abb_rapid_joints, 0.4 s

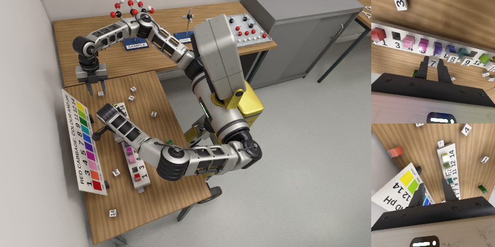R joints 120 50 -109 83 -64 90 128, 489 -268 189, 2 17 -99, -99 10 0, 42. L joints 109 -1 -108 69 -54 86 -116, 425 -54 106, -22 0 -98, 1 -100 0, 23. Torso joints 305. Base. Camera 461 401 950, -30 -45 -84, -92 38 13
T_ROB_R: MoveAbsJ [120.1,49.6,-109.2,83.4,-63.7,90.5,128.0], vmax, fine, tool0;
T_ROB_R: g_MoveTo 41.7;
T_ROB_L: MoveAbsJ [109.0,-1.0,-108.2,69.0,-53.9,85.9,-116.1], vmax, fine, tool0;
T_ROB_L: g_MoveTo 22.7;
Set_torso [304.5];
Set_base [0.0,0.0,0.0];

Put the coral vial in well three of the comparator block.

T_ROB_R: MoveAbsJ [113.7,38.4,-110.5,50.6,-64.4,94.3,109.5], vmax, fine, tool0;
T_ROB_L: MoveAbsJ [108.4,-3.0,-108.2,65.9,-54.1,86.4,-116.9], vmax, fine, tool0;
T_ROB_L: g_MoveTo 12.4;
Set_torso [303.2];
